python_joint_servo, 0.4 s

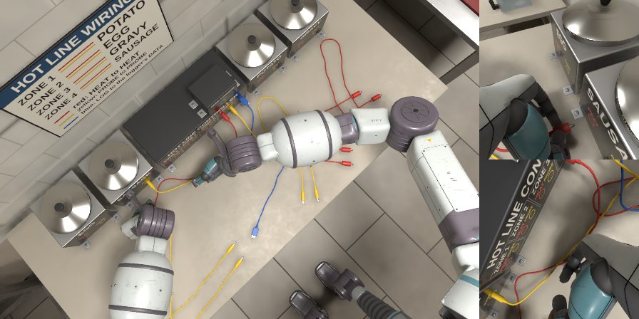R joints 80 38 -73 99 -110 63 -26, 742 10 88, 21 87 -44, 5 -46 -89, 12, tips 24 35 133, 26 81 135, 9 54 93. L joints 95 39 -94 90 -127 81 -26, 814 195 41, 32 -35 -88, -7 -94 34, 1, tips 26 -42 133, 27 -71 136, 9 -56 78. Torso joints 501. Base. Camera 539 7 1260, 13 -12 -98, -73 -68 -2
right.servo_j([1.392, 0.662, -1.279, 1.720, -1.915, 1.103, -0.460])
right.gripper.move(0.012)
right.move_thumb(0.024, 0.035, 0.133)
right.move_index(0.026, 0.081, 0.135)
right.move_middle(0.009, 0.054, 0.093)
left.servo_j([1.657, 0.676, -1.648, 1.571, -2.211, 1.406, -0.458])
left.gripper.move(0.001)
left.move_thumb(0.026, -0.042, 0.133)
left.move_index(0.027, -0.071, 0.136)
left.move_middle(0.009, -0.056, 0.078)
torso.move(0.501)
base.move(0.000, 0.000, 0.000)

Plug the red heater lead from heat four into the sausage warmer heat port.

right.servo_j([1.391, 0.662, -1.279, 1.718, -1.914, 1.103, -0.462])
right.move_middle(0.009, 0.054, 0.092)
left.servo_j([1.659, 0.657, -1.643, 1.533, -2.184, 1.420, -0.473])
left.gripper.move(0.000)
left.move_thumb(0.028, -0.051, 0.129)
left.move_index(0.028, -0.064, 0.132)
left.move_middle(0.009, -0.056, 0.077)
